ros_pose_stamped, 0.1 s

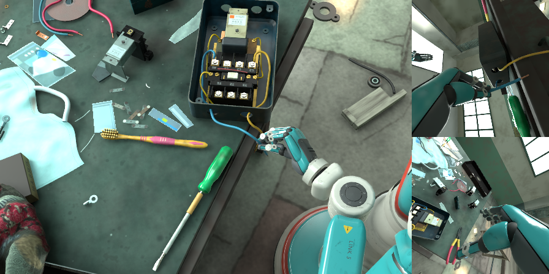R 375 -152 354, 0 0 -100, 100 0 0, 63, tips 10 -8 81, 14 69 82, 3 70 83, -8 70 80, -19 69 68. L 279 65 54, 87 21 -45, -40 82 -40, 0, tips 9 -26 83, 15 -32 83, 5 -34 85, -6 -27 41, -14 -26 37. Camera 183 343 719, 25 -33 -91, -87 -49 -6
right_pose: {position: {x: 0.3755, y: -0.1524, z: 0.3536}, orientation: {x: -0.707, y: -0.707, z: 0.001, w: 0.001}}
right_gripper: {position: 0.0634}
right_thumb: {thumb_x: 0.0098, thumb_y: -0.0076, thumb_z: 0.0813}
right_index: {index_x: 0.0139, index_y: 0.0694, index_z: 0.0821}
right_middle: {middle_x: 0.0026, middle_y: 0.0698, middle_z: 0.0827}
right_ring: {ring_x: -0.0083, ring_y: 0.0701, ring_z: 0.0803}
right_little: {little_x: -0.0186, little_y: 0.0686, little_z: 0.0676}
left_pose: {position: {x: 0.2795, y: 0.0652, z: 0.0544}, orientation: {x: -0.290, y: 0.802, z: -0.059, w: 0.519}}
left_gripper: {position: 0.0000}
left_thumb: {thumb_x: 0.0087, thumb_y: -0.0260, thumb_z: 0.0833}
left_index: {index_x: 0.0155, index_y: -0.0320, index_z: 0.0826}
left_middle: {middle_x: 0.0052, middle_y: -0.0335, middle_z: 0.0853}
left_ring: {ring_x: -0.0063, ring_y: -0.0272, ring_z: 0.0413}
left_little: {little_x: -0.0136, little_y: -0.0258, little_z: 0.0372}

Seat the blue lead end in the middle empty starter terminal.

right_pose: {position: {x: 0.3755, y: -0.1524, z: 0.3536}, orientation: {x: -0.707, y: -0.707, z: 0.001, w: 0.000}}
left_pose: {position: {x: 0.2930, y: 0.0707, z: 0.0634}, orientation: {x: -0.367, y: 0.784, z: -0.058, w: 0.497}}
left_thumb: {thumb_x: 0.0100, thumb_y: -0.0368, thumb_z: 0.0807}
left_index: {index_x: 0.0147, index_y: -0.0298, index_z: 0.0819}
left_middle: {middle_x: 0.0037, middle_y: -0.0261, middle_z: 0.0814}
left_ring: {ring_x: -0.0064, ring_y: -0.0273, ring_z: 0.0413}
left_little: {little_x: -0.0134, little_y: -0.0258, little_z: 0.0371}
